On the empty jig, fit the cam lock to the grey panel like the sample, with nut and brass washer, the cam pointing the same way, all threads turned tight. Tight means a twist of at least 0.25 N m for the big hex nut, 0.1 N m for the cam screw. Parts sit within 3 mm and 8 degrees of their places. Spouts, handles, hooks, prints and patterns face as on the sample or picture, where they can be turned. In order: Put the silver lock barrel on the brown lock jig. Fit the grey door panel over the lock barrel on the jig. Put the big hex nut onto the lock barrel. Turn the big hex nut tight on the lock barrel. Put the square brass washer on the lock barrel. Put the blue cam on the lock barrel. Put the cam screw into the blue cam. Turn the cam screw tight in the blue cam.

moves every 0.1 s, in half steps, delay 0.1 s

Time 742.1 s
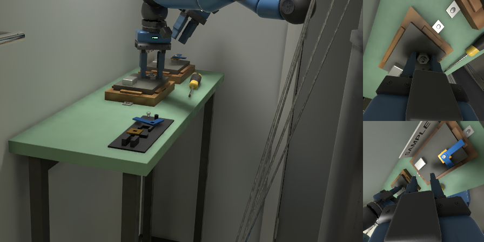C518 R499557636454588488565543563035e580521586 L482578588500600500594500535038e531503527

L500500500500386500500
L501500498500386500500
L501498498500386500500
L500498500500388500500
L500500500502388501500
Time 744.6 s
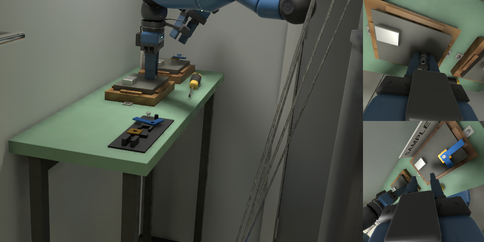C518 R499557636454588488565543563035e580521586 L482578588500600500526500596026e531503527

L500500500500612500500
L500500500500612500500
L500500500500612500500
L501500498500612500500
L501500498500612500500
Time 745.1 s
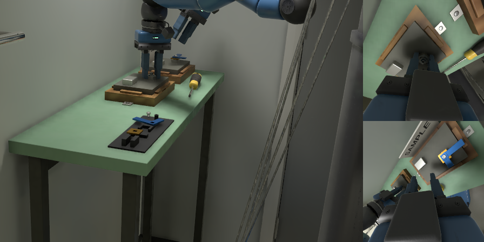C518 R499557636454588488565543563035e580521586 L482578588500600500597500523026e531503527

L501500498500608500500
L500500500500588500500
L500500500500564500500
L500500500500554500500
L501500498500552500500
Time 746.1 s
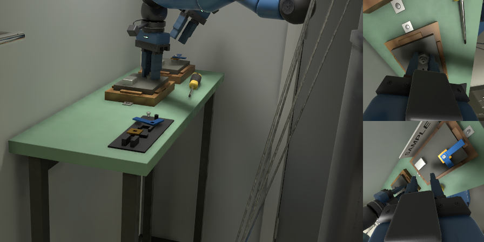C518 R499557636454588488565543563035e580521586 L482578588500600500574500432027e531503527

hold
hold
L502500501500522500500
L502500501500542500500
L503500500500532500500
L503500500500514500500
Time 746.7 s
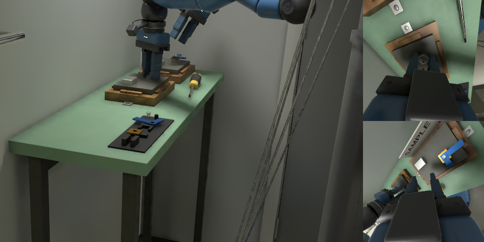C518 R499557636454588488565543563035e580521586 L482578588500600500564500423028e531503527

hold
L503500500500506500494
hold
L503500500500504500516
hold
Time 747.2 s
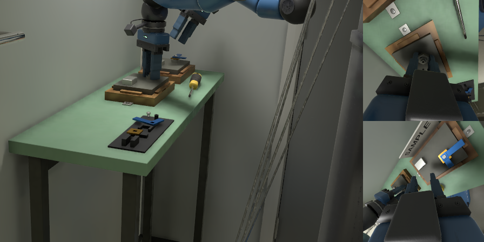C518 R499557636454588488565543563035e580521586 L482578588500600500560500420028e531503527

hold
hold
L500498500
hold
hold
hold
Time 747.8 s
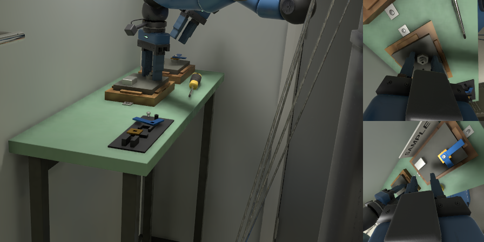C518 R499557636454588488565543563035e580521586 L482578588500600500559500419044e531503527

hold
hold
L500478497
L500458490500498500500
L499462460500492500500
L497474424500484500500
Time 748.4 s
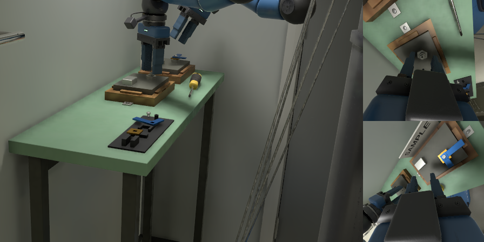C518 R499557637454588488565543563035e580521586 L482572586500600500560500420044e532504525

L495486399500480500500
L496496387500476500500
L495500382498476499500
L496500380498476499500
L495502382500474500500
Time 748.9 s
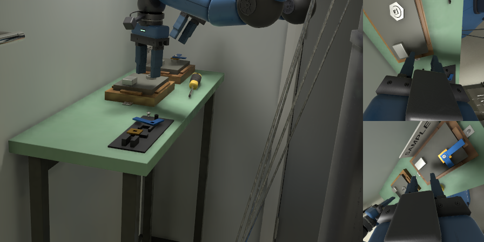C518 R499557636454588488565543563035e580521586 L481569557500600500575500434044e540515507

L495502382500474500500
L496500380498476499500
L496500380498476499500
L493502381497476500500
L495502382497476500500
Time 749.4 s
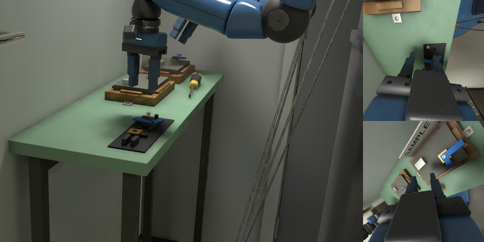C518 R499557636454588488565543563035e580521586 L479569524500600501589500454044e551520492

L496506387498476499500
L495514396500478500500
L495526416499482502500
L496538439497488500500
L498538464498492499500
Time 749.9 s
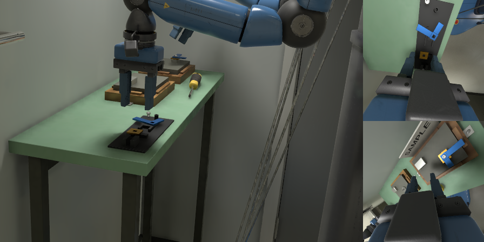C518 R499557636454588488565543563035e580521586 L479574497500600501596500472044e557521486

L499532484
L499522494
L500512497499500502500
L500504500
hold
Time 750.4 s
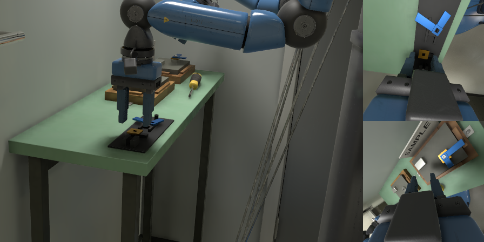C518 R499557636454588488565543563035e580521586 L478580493500600500597500474044e558521485

hold
hold
L500500500
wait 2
L500510500
L500520500500502500500
L500520500
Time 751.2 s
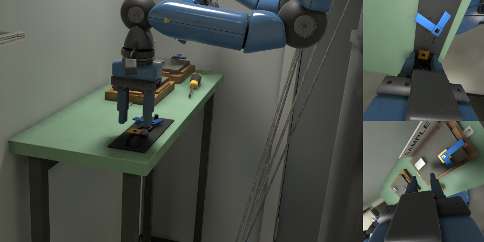C518 R499557636454588488565543563035e580521586 L478581493500600500597500474044e558521485

L500514500
L500510500
L500506500
L500504500
hold
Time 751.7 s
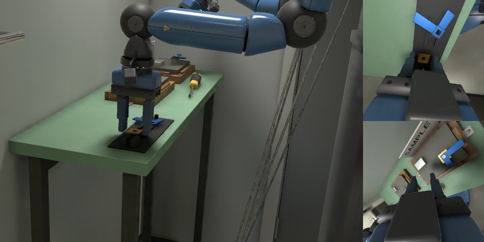C518 R499557636454588488565543563035e580521586 L478585493500600500596500473044e558521485

L500500500500500500475
hold
hold
hold
hold
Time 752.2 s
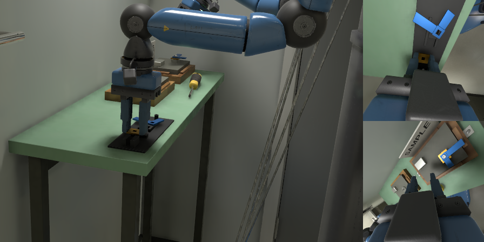C518 R499557636454588488565543563035e580521586 L478585493500600500596500473027e558521485

hold
hold
L500500500500500500490
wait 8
L502478501
L501456506
L501442523
L502438543
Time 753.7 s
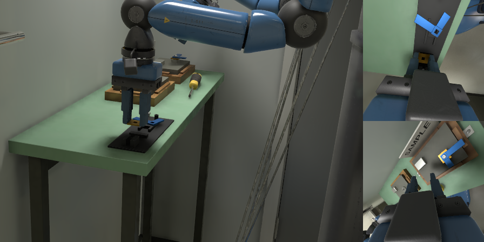C518 R499557636454588488565543563035e580521586 L478579495500600500596500473027e558521485

L502452570
L502470594500502500500
L503486610
L503496617
L504500620
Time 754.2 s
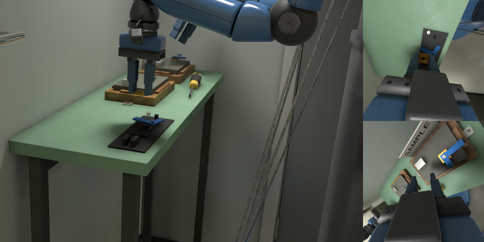C518 R499557636454588488565543563035e580521586 L479569518500600499596500473027e554520489

L504500620503502500500
L505500618
L505500621
L505500621
L504500620
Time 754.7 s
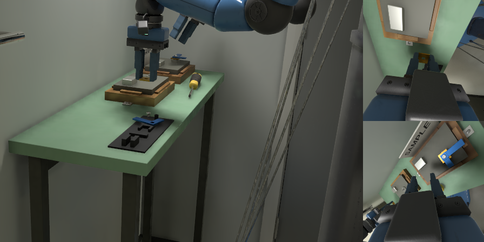C518 R499557636454588488565543563035e580521586 L480569552500600500596500472027e544517501

L503500617501502498500
L503500610
L503502593
L502504574502500501500
L502506553
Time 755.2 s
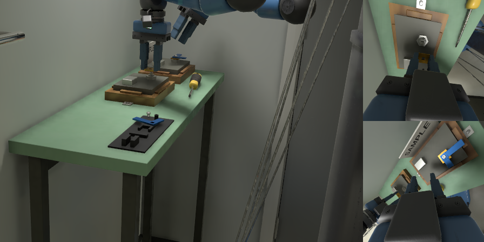C518 R499557637454588488565543563035e580521586 L481570581500600499596499471027e534508519

L502508536
L500508517
L500506507
L500504503
hold
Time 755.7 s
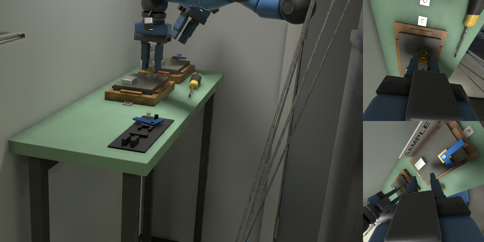C518 R499557636454588488565543563035e580521586 L482572588500600500596500471027e532504526

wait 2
L500502500500502500500
L500506500
L500508500
L500508500
L500508500
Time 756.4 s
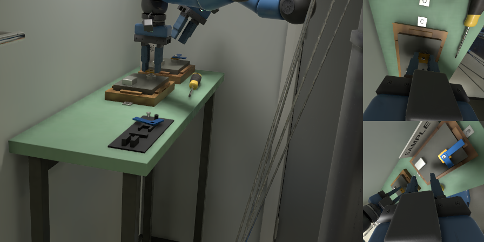C518 R499557636454588488565543563035e580521586 L482573588500600500595500470027e531503526

L500508500
L500508500
hold
hold
L500500500500502500517
hold
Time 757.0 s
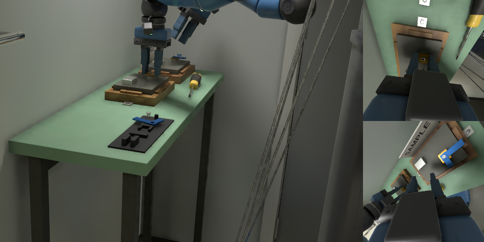C518 R499557636454588488565543563035e580521586 L482575588500600500595500470027e531503527

L500500500500500500500
hold
hold
hold
hold
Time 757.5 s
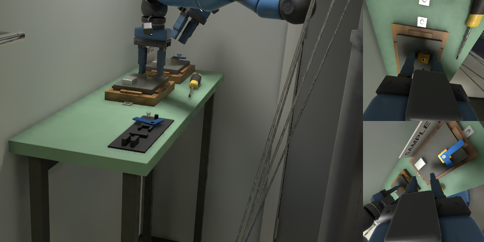C518 R499557636454588488565543563035e580521586 L482575588500600500595500469044e531503527

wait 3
L501482496500498500500
L502466487500494500503
L504472456500480500500
L507486424500464500505
L508494401500454500500
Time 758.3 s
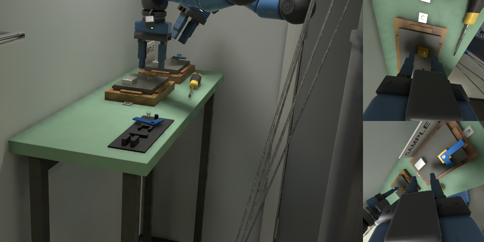C518 R499557637454588488565543563035e580521586 L482570584500600500597500476047e533506522

L511498390500450500503
L512500386500446500500
L510500388498446499500
L510502388498446499500
L510502388498446499505
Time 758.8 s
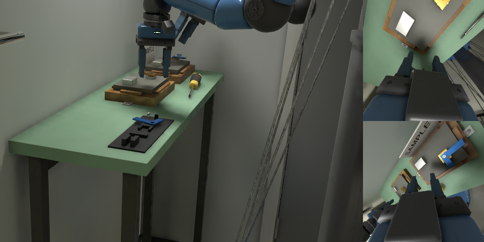C518 R499557636454588488565543563035e580521586 L485569554500600500597500524052e545517502

L510502388498446499500
L510502388500448500500
L510508395500450500500
L509516406497454500503
L507528427497466500500
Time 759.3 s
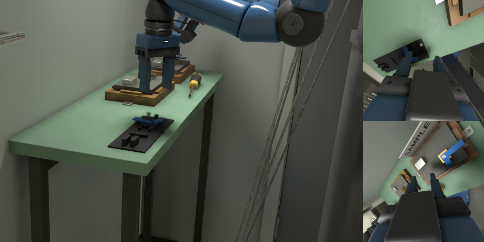C518 R499557636454588488565543563035e580521586 L488570524500600501573499568057e559521488

L504536449500476500500
L501536471498486499500
L501528488497494500500
L501520496
L501512498
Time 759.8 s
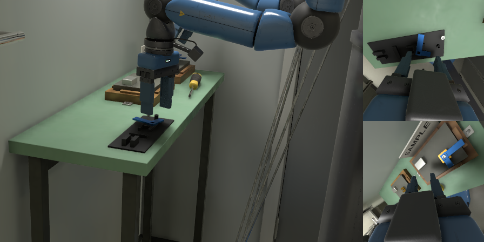C518 R499557636454588488565543563035e580521586 L489579511500600500557500582060e564521485

L500504500
hold
hold
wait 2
L500510500
L500520500500498500500
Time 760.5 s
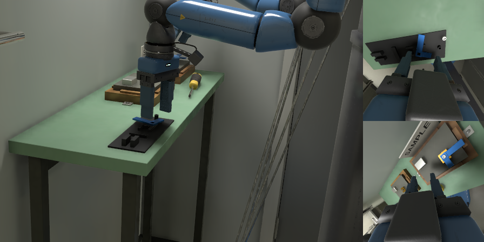C518 R499557636454588488565543563035e580521586 L489580511500600500557500582060e564521485

L500520500
L500516500
L499510502
L499506502
hold
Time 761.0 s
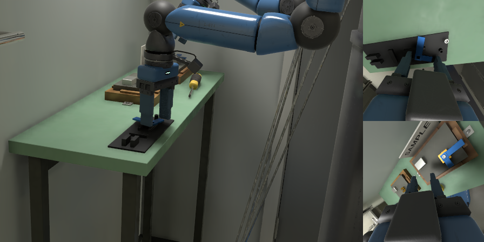C518 R499557636454588488565543563035e580521586 L489585511500600500556500583060e564521485

hold
L501500498500500500476
hold
hold
hold
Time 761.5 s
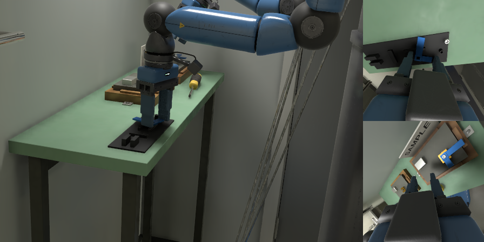C518 R499557636454588488565543563035e580521586 L489585511500600500556500583046e564521485

hold
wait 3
R497502493494504498500 L499478502
R495506487485508497500 L499456504500502500500
R493508478475512494500 L499442519500508500500
R490510473470516491500 L499438536500518500500
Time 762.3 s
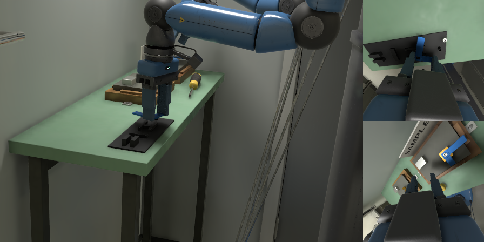C518 R498558635454588485567545558035e579521587 L489580511500600500557500582044e564521485

R489512470466516489500 L498448562501530498500
R489512470466516489500 L495466587501540498500
R488512472466516489500 L494482603500550500500
R487512469468516487500 L493494610500554500500
R489510470466516486500 L494500613501554498500
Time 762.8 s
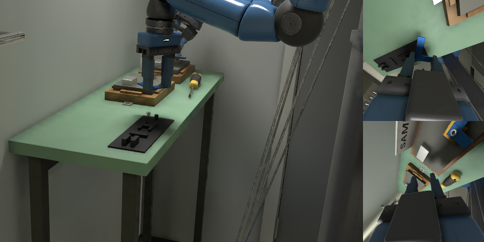C518 R495561627459584465580552531035e575521591 L488569531500600499580501560044e556520490

R490510469467516484500 L494500616503554500500
R490510469467516484500 L494498616502556501500
R489508470467514484500 L496498614502556501500
R489510470468514483500 L493500610503552500500
R489510470469514481500 L494502603501548498500
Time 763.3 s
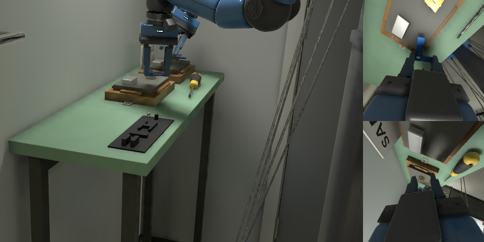C518 R492564618465575445590544503035e571521595 L486569562500600499599500511044e543515507

R489510470469512481500 L495502587500542500500
R489508470471512479500 L496502568502534501500
R489508470469512478500 L498506548502524501500
R491508471471512479500 L498508530502514501500
R491506474475510480500 L499508516502508501500
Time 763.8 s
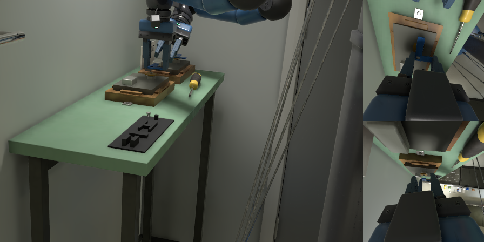C518 R489567610471563428596523481035e566520600 L485570585500600499597500475044e535507522

R492506477477508481500 L500506507500504500500
R493504483482506487500
R496504488487504491500
R496502492490502493500
R499500494495500494500
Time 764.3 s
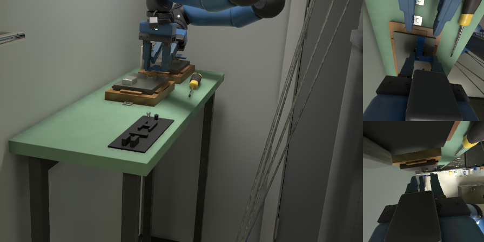C518 R487569604474552418596503471035e562519602 L485571587500600500596500471044e534506524

R500500497
R501500498500500500500
hold
hold
hold
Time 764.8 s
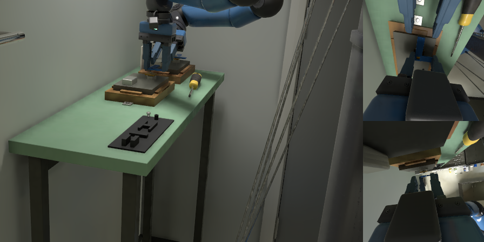C518 R486569603475550417596500471035e561519603 L485571587500600500596500471044e534506524

L500504500
L500508500
L500508500
L500508500
L500508500
L500508500
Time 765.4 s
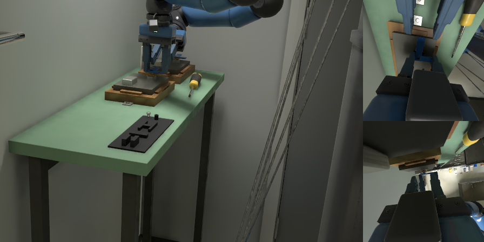C518 R486569603475550417596500471035e561519603 L485573587500600500596500471044e534505525

hold
hold
R495508487500500500496
R491516474500500500494
R492516473
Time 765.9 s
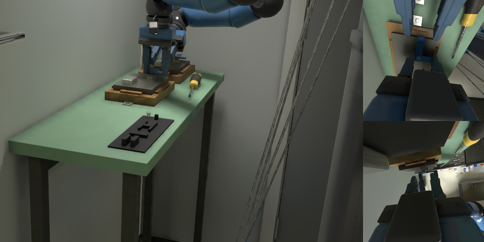C518 R486570602475550417596500471035e561519603 L485574587500600500596500471044e534505525

R493512478
R496508485
R496506492
R498502496
hold
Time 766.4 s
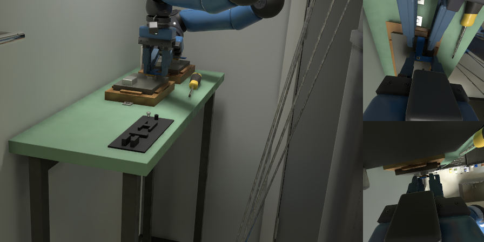C518 R484573597475550417596500471029e561519602 L485574587500600500596500471044e534505525

hold
R500500500500500500481
hold
hold
hold
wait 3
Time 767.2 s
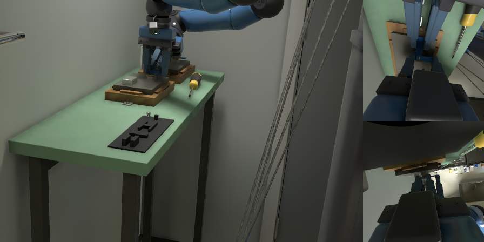C518 R484573597475550417596500471015e561519601 L485574587500600500596500471044e534505525

R500498500500500500495
R500498500500500500504
hold
R500500500
L500500500500500500516
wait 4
